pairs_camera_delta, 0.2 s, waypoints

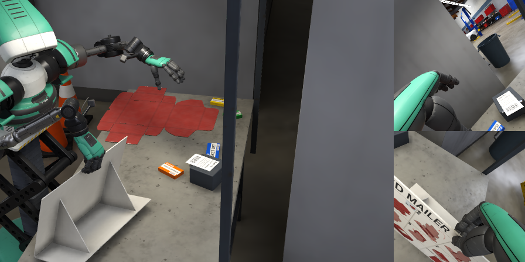R -356 115 1753, -31 73 61, 87 48 -14, 0, tips 15 41 124, 20 53 125, 3 52 125, -12 51 122, -27 48 109. L -114 -191 2149, 42 88 21, -72 18 67, 96, tips 15 12 123, 21 -106 124, 4 -106 125, -13 -107 122, -28 -104 102. Base. Camera 2071, 0 -85 -52

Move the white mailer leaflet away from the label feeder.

R: position x=+9 y=+11 z=+2 rotation rx=+0.5 ry=-0.5 rz=+0.9 thumb thumb_x=+3 thumb_y=+35 thumb_z=-20 index index_x=-1 index_y=-22 index_z=-11 middle middle_x=+1 middle_y=-10 middle_z=-6 ring ring_x=+1 ring_y=-2 ring_z=-1 little little_x=+0 little_y=+0 little_z=+0 | L: position x=+0 y=+0 z=+0 | base forward=+0 left=+0 turn_left=+0.0
